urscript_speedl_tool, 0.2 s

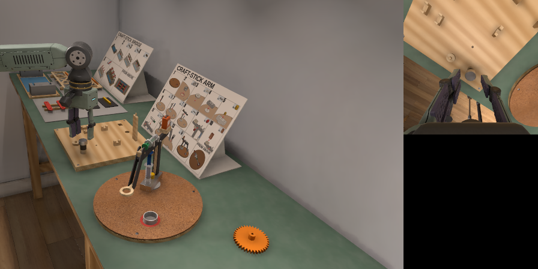R -320 481 904, 1 100 0, 96 -1 -29, 43. Base. Camera 560, 6 44 90, 99 -13 0

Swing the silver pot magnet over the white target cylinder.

speedl(in_tool([0.000, -0.001, 0.046, 0.00, 0.00, 0.00]), a=5)
rq_move(176)
set_base([0.000, 0.000, 0.00])
